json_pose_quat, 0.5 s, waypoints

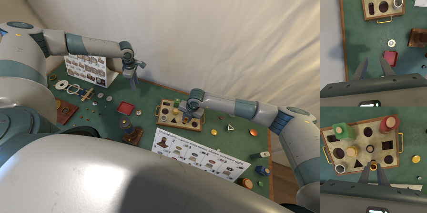R 471 -29 83, 0 0 -100, -14 -99 0, 24. L 557 360 177, 0 0 -100, -99 -17 0, 45. Base. Camera 119 25 812, 46 17 -87, 34 -94 0
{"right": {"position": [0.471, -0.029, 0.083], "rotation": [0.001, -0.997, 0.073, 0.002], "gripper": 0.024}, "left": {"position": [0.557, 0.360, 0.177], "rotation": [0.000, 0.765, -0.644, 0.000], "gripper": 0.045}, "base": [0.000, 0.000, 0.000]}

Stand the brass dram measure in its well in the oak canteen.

{"right": {"position": [0.471, -0.030, 0.075], "rotation": [0.003, -0.997, 0.072, 0.001], "gripper": 0.001}}
